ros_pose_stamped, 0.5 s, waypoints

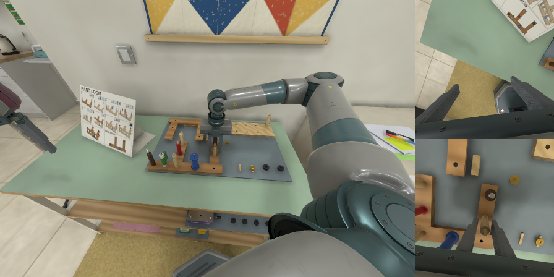R 515 -285 76, 0 0 -100, -53 -85 0, 33. L 632 336 252, 0 0 -100, 0 -100 0, 128. Base. Head -28 43. Camera 126 -39 585, 64 -34 -69, -47 -88 0
right_pose: {position: {x: 0.5149, y: -0.2849, z: 0.0764}, orientation: {x: -0.960, y: 0.278, z: 0.001, w: 0.001}}
right_gripper: {position: 0.0328}
left_pose: {position: {x: 0.6317, y: 0.3358, z: 0.2519}, orientation: {x: 1.000, y: 0.000, z: -0.001, w: 0.000}}
left_gripper: {position: 0.1280}
base: {forward: 0.0000, left: 0.0000, turn_left: 0.000}
head: {pan: -0.488, tilt: 0.756}

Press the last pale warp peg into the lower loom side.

right_pose: {position: {x: 0.5190, y: -0.2984, z: 0.1664}, orientation: {x: -0.960, y: 0.278, z: 0.001, w: 0.000}}
left_pose: {position: {x: 0.6316, y: 0.3361, z: 0.2513}, orientation: {x: 1.000, y: 0.001, z: -0.001, w: 0.000}}
base: {forward: 0.0002, left: -0.0003, turn_left: 0.001}
